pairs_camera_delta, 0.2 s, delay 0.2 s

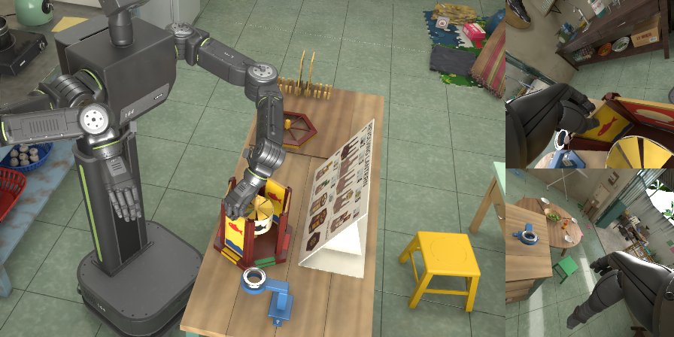R -288 73 1241, -6 74 68, 53 60 -60, 81, tips 13 -10 103, 18 89 104, 3 90 105, -11 90 102, -24 88 86. L -48 126 1474, -5 74 67, 76 -41 51, 1, tips 13 -32 105, 20 -46 105, 5 -44 105, -9 -36 47, -18 -35 43. Base. Camera 2102, 6 -74 -67

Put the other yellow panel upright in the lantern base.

R: position x=+0 y=+0 z=+0 rotation rx=-0.1 ry=-0.1 rz=+0.0 thumb thumb_x=+0 thumb_y=+0 thumb_z=+0 | L: position x=+0 y=+1 z=+2 rotation rx=-0.1 ry=+0.0 rz=-0.1 grip=+1 thumb thumb_x=+0 thumb_y=+1 thumb_z=+0 index index_x=+0 index_y=-1 index_z=+0 middle middle_x=+0 middle_y=+0 middle_z=+0 ring ring_x=+0 ring_y=+0 ring_z=+0 little little_x=+0 little_y=+0 little_z=+0 | base forward=+0 left=+0 turn_left=+0.0
